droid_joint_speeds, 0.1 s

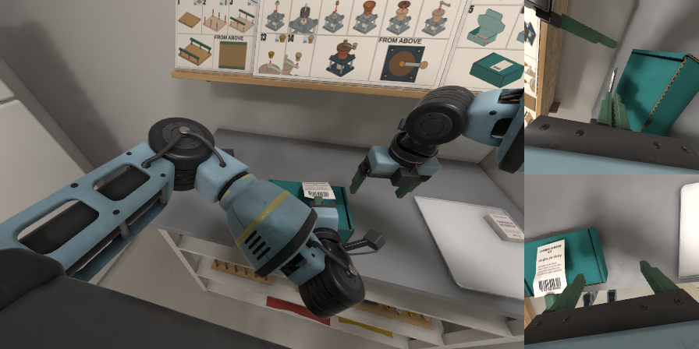R joints 140 34 -120 101 104 -69 54, 527 -180 177, 15 1 -99, 10 -99 1, 97. L joints 112 -2 -113 113 18 -110 39, 477 -49 149, 96 4 -28, -27 -16 -95, 3. Torso joints 447. Base. Head 14 44. Camera 169 18 515, 70 17 -69, 24 -97 0

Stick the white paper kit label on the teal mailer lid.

[-0.22, -0.62, 0.12, -0.49, 0.08, 0.03, 0.15, 0.34, -0.16, -0.03, -0.06, -0.06, -0.03, 0.04, 0.06, 0.94, 0.002, 0.000, 0.000, 0.00, 0.00, 0.00]
